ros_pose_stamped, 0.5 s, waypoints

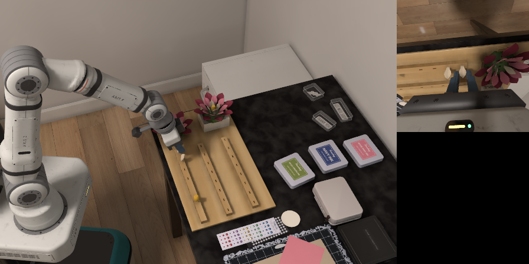R 476 211 51, 29 13 -95, -39 92 1, 17. Base. Camera 642 -741 1258, -7 64 -76, 100 9 -2
pose: {position: {x: 0.4760, y: 0.2110, z: 0.0506}, orientation: {x: -0.198, y: 0.967, z: 0.035, w: 0.156}}
gripper: {position: 0.0172}
base: {forward: 0.0000, left: 0.0000, turn_left: 0.000}

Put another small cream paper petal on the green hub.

pose: {position: {x: 0.4753, y: 0.2129, z: 0.0657}, orientation: {x: -0.198, y: 0.967, z: 0.035, w: 0.156}}
gripper: {position: 0.0134}
base: {forward: -0.0002, left: 0.0001, turn_left: 0.000}
